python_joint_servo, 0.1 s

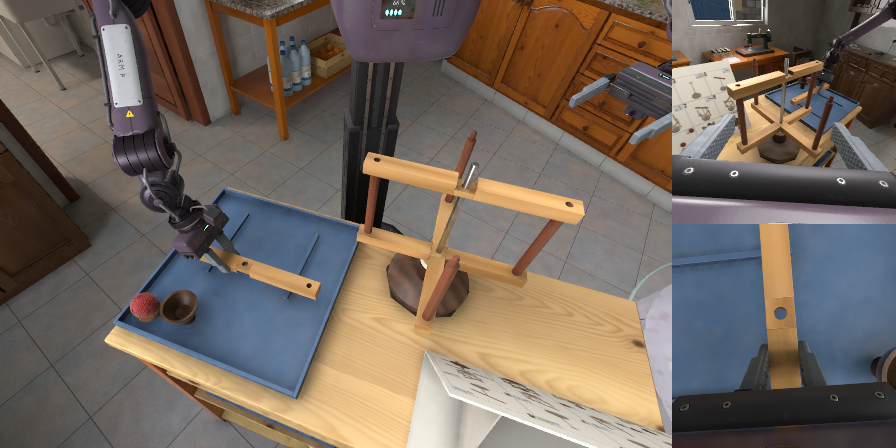R joints 65 84 -107 92 -34 17 -144, 386 -417 56, 19 38 -91, 89 -46 0, 30. L joints 74 111 -94 119 -18 59 -126, 376 291 361, 30 -92 -26, -95 -31 0, 110. Torso joints 885. Base. Camera 830 -241 690, -63 9 -77, 13 99 1
right.servo_j([1.141, 1.465, -1.873, 1.606, -0.591, 0.293, -2.514])
right.gripper.move(0.030)
left.servo_j([1.286, 1.936, -1.642, 2.073, -0.314, 1.026, -2.191])
left.gripper.move(0.110)
torso.move(0.885)
base.move(0.000, 0.000, 0.000)

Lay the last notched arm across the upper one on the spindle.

right.servo_j([1.186, 1.541, -1.817, 1.721, -0.666, 0.243, -2.436])
right.gripper.move(0.000)
